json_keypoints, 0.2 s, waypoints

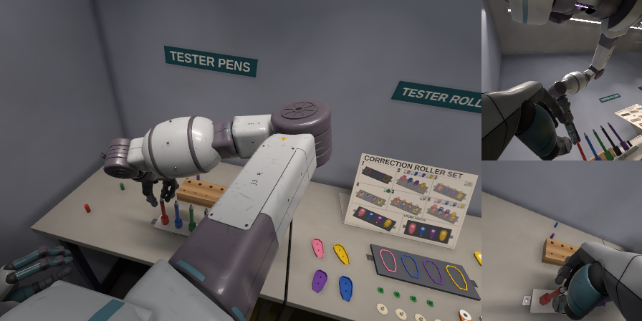R 570 48 986, -10 4 -99, 91 -40 -11, 23, tips 21 36 153, 33 79 154, 9 79 154. L 293 178 966, 78 -57 -26, -21 15 -97, 30, tips 22 -33 154, 30 -83 155, 6 -84 154. Base. Camera 74 -304 1598, 79 13 -60, 23 -97 8
{"right": {"points": [582.1, 43.8, 1105.1, 550.7, 56.6, 988.0, 589.5, 39.7, 983.5], "thumb": [21.2, 36.2, 153.4], "index": [33.2, 79.2, 154.4], "middle": [8.8, 79.3, 154.1]}, "left": {"points": [199.4, 246.3, 997.4, 287.4, 181.4, 942.0, 298.0, 174.0, 989.9], "thumb": [21.6, -33.2, 153.7], "index": [29.6, -82.9, 154.5], "middle": [6.0, -83.5, 154.4]}, "base": [0.0, 0.0, 0.000]}

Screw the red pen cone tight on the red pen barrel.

{"right": {"points": [582.5, 45.3, 1108.1, 548.9, 43.9, 991.0, 591.0, 46.6, 986.6], "thumb": [21.1, 36.4, 153.4], "index": [33.1, 79.1, 154.4], "middle": [8.8, 80.0, 153.9]}, "left": {"points": [199.3, 245.6, 997.6, 287.3, 180.8, 942.1, 297.9, 173.2, 990.2], "thumb": [21.8, -33.2, 153.7], "index": [29.6, -83.2, 154.2], "middle": [5.6, -83.5, 154.4]}, "base": [0.0, -0.1, 0.000]}
